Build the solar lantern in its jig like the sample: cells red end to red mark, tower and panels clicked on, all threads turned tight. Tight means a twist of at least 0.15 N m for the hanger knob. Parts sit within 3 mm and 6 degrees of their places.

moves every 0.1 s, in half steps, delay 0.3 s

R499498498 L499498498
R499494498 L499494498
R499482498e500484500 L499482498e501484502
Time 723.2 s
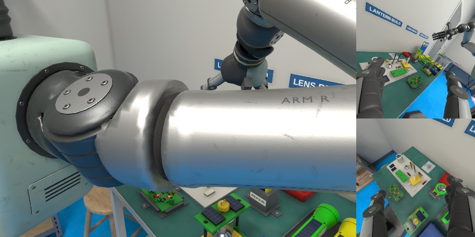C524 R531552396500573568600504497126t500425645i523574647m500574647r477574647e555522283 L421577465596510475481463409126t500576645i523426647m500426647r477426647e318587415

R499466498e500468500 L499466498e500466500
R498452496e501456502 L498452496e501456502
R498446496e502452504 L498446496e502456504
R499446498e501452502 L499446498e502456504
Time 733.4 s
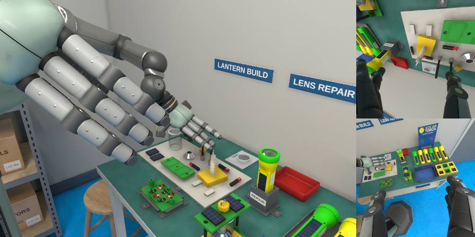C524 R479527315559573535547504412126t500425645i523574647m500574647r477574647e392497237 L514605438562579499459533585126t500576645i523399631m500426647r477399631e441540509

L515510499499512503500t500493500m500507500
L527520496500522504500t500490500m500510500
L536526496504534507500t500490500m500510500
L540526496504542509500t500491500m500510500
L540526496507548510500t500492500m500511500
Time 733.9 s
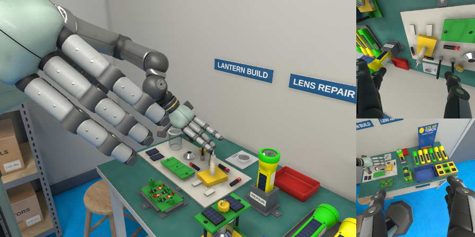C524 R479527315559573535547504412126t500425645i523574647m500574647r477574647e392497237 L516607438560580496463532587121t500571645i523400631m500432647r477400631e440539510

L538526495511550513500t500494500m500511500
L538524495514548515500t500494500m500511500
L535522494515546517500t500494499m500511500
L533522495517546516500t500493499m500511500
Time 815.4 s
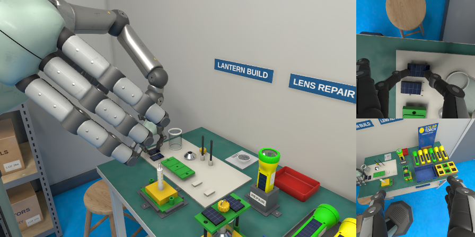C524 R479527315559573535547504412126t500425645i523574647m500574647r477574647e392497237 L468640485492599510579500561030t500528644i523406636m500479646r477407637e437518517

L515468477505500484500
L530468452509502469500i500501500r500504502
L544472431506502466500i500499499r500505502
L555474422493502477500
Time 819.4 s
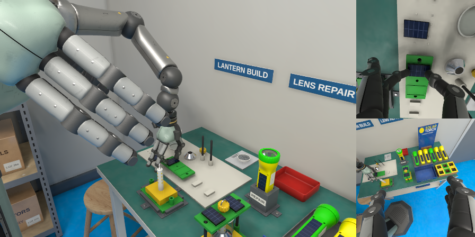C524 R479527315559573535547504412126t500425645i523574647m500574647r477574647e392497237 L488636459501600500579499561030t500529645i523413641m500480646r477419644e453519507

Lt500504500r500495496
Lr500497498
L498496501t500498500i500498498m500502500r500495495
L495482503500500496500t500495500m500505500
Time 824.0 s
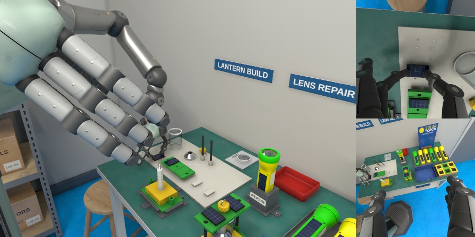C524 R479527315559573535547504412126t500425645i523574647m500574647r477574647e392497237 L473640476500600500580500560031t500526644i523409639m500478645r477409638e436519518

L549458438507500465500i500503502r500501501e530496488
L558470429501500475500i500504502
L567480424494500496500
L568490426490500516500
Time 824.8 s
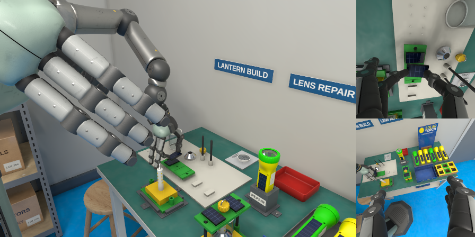C524 R479527315559573535547504412126t500425645i523574647m500574647r477574647e392497237 L494628453517599501578486561031t500526644i523418644m500478645r477411640e455518506

L499518498
hold
hold
hold
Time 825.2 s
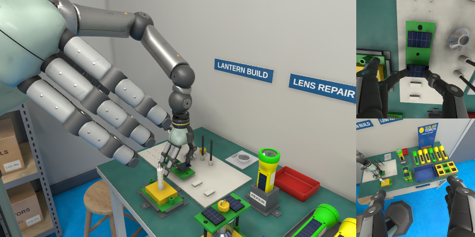C524 R479527315559573535547504412126t500425645i523574647m500574647r477574647e392497237 L499634447501600498579501561031t500526644i523419644m500478645r477411640e462521498

L498502501503498501500
L496504502505498502500
L496508500
L496510500
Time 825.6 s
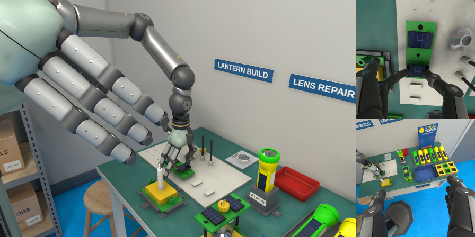C524 R479527315559573535547504412126t500425645i523574647m500574647r477574647e392497237 L499634447501600498579501561031t500526644i523419644m500478645r477411640e463521498

L498510501
L498510501
L498516501e510500488
L498522501e508506489
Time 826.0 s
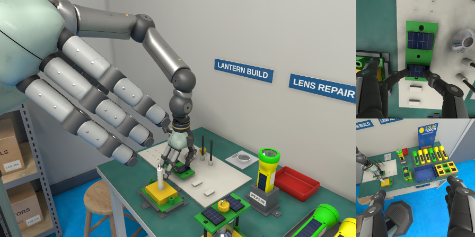C524 R479527315559573535547504412126t500425645i523574647m500574647r477574647e392497237 L499636447500600500579500562031t500526644i523419644m500478645r477411640e464522496

L498526501
L498530501
L498532501
L496530502
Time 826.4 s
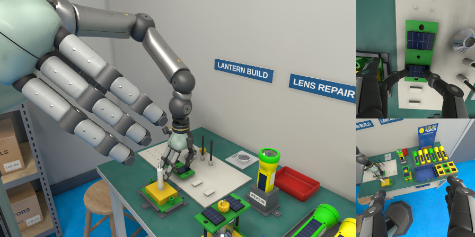C524 R478527315559573535547504412126t500425645i523574647m500574647r477574647e392497237 L499637447501600500579499562031t500526644i523419644m500477645r477410640e464522496

L496520502
L496512502
L496504502
L496498502
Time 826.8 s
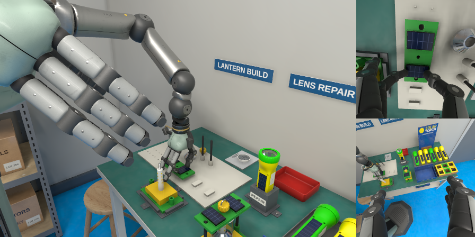C524 R478527315559573535547504412126t500425645i523574647m500574647r477574647e392497237 L499637447501600500579499562031t500526643i523419644m500477644r477410639e464522496

L496496502
hold
hold
hold
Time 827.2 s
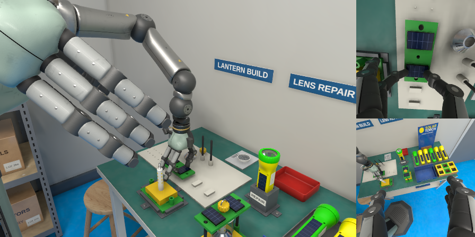C524 R479527315559573535547504412126t500425645i523574647m500574647r477574647e392497237 L499636447500600500579500561031t500526644i523419644m500477645r477410640e464522496

hold
hold
L499496498t500496499i500499499m500507498r500499500
L497494499t500501500i500490494m500499500r500494496
Lt500507500i500483489m500492501
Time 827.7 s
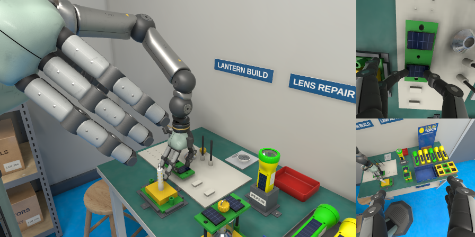C524 R479527315559573535547504412126t500425645i523574647m500574647r477574647e392497237 L499636447500600500579500561031t500526644i523419644m500477645r477410640e464522496

Lt500510500i500483488m500489501r500489491
L500498500t500509501i500487490m500490501r500490492
Li500492493
Lr500496497
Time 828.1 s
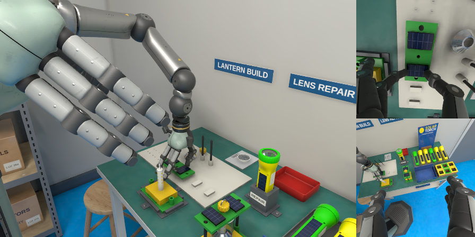C524 R479527315559573535547504412126t500425645i523574647m500574647r477574647e392497237 L499636447500600500579500561040t500530644i523405636m500472646r477406636e464521496

Lt500501500r500497497
L498496501t500502500m500498500
L497484504501496497500t500504500m500496500
L498472510501490493500
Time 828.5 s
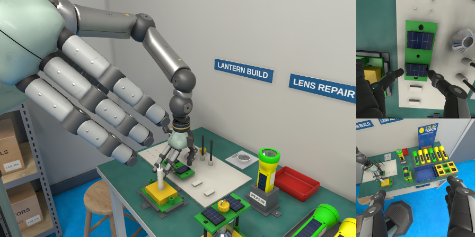C524 R479527315559573535547504412126t500425645i523574647m500574647r477574647e392497237 L499635447500600500579500561051t500535645i523398629m500467646r477399631e464521496

L503472525499476485500
L507480541500464478500
L508488547499454476500
L510492547497448477500
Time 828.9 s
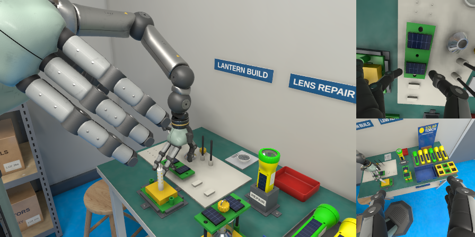C524 R479527315559573535547504412126t500425645i523574647m500574647r477574647e392497237 L500631449506600500573495568057t500538645i523398629m500463646r477397629e460519501

L510494547495446480500
L511496546492444488500e471496523
L512498547489444496500e482494513
L514500547488444504500e490498507
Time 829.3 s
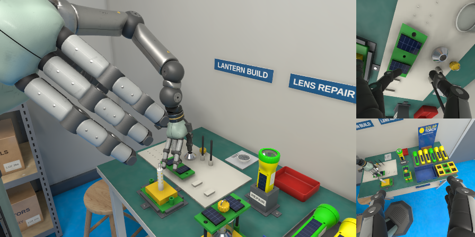C524 R479527315559573535547504412126t500425645i523574647m500574647r477574647e392497237 L502629459522598504541487590058t500539645i523398629m500463646r477397629e451520509

L514504547487446513500
L514510547487448518500
L511518539488454521500
L508526530491462522500
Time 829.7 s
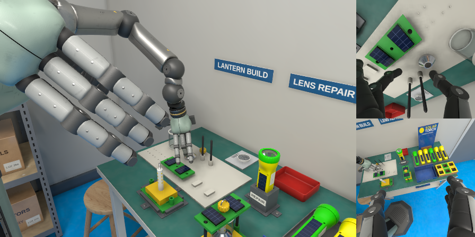C524 R479527315559573535547504412126t500425645i523574647m500574647r477574647e392497237 L505630470518598504500496600058t500539645i523398629m500463646r477397629e448519511

L506530517494474514500
L501530506497486508500
L496518502
hold
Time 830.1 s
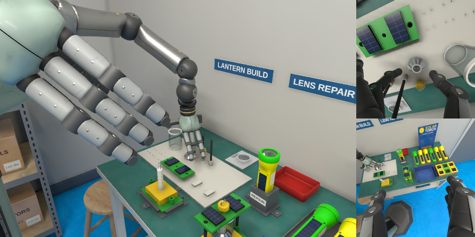C524 R479527315559573535547504412126t500425645i523574647m500574647r477574647e392497237 L507635476503600499472502596058t500539645i523398629m500463646r477397629e452522507

hold
hold
hold
L499504498
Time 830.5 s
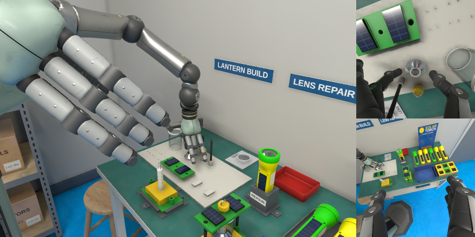C524 R479527315559573535547504412126t500425645i523574647m500574647r477574647e392497237 L507638477501600499470501595058t500539645i523398629m500463646r477397629e453523506

L499508498
L497510499
L497508499
L498508501
L498510501
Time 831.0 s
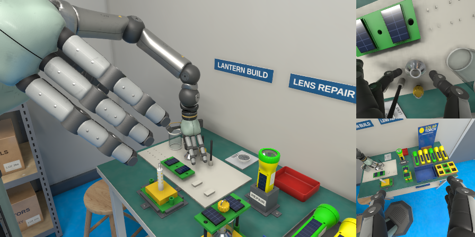C524 R479527315559573535547504412126t500425645i523574647m500574647r477574647e392497237 L507639477501600499470501595058t500539645i523398629m500463646r477397629e454524506

L497510499
L497508499e508500494
L498498501e502500499
hold
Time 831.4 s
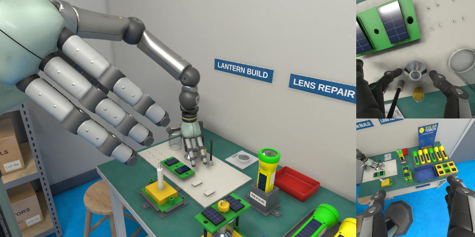C524 R479527315559573535547504412126t500425645i523574647m500574647r477574647e392497237 L507641476501600499470501595058t500539645i523398629m500463646r477397629e454525505

hold
hold
hold
hold
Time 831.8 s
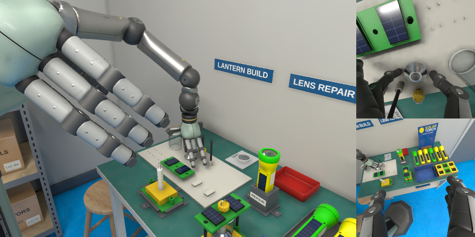C524 R479527315559573535547504412126t500425645i523574647m500574647r477574647e392497237 L507641476501600499470501595058t500539645i523398629m500463646r477397629e454525505

Lt500499500m500501500
Lt500495500m500504500
Lm500505500
Lt500495500m500505500
Lt500495500m500505500
L499498498498500501500t500495500m500505500
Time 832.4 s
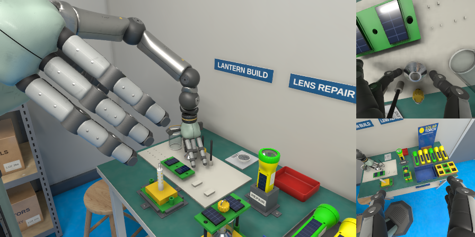C524 R479527315559573535547504412126t500425645i523574647m500574647r477574647e392497237 L507641477501600499470501595055t500538645i523398629m500465646r477397629e454525505

Lt500495500m500505500
Lt500499500m500501500
Lt500496499i500501501m500506499r500502502
L497500499t500492498i500503503m500511497r500506505
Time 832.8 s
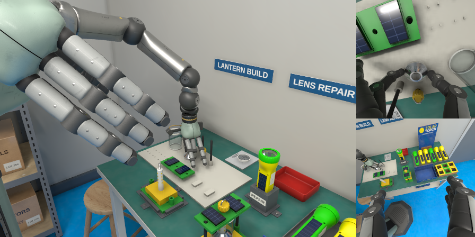C524 R479527315559573535547504412126t500425645i523574647m500574647r477574647e392497237 L507641477501600498470502595047t500534645i523398629m500469647r477397629e454525505

Lt500491498i500505505m500514497
Li500506505r500506505
Lt500490498i500506505m500514497r500506505
Li500506505m500513497r500506505
